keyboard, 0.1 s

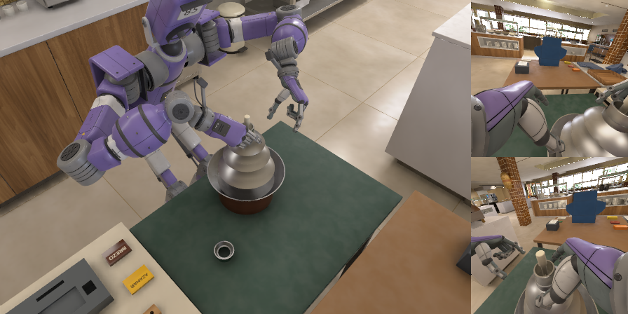R 22 692 716, 41 76 51, 78 0 -63, 49, tips 15 3 124, 15 90 125, 6 43 74, -10 40 66. L 137 716 795, -41 77 -49, -76 0 64, 53, tips 15 0 125, 15 -93 126, 6 -44 74, -10 -40 66. Base. Camera 977, -1 74 67, 100 1 0

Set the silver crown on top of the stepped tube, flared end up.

R> a2 r4 s3
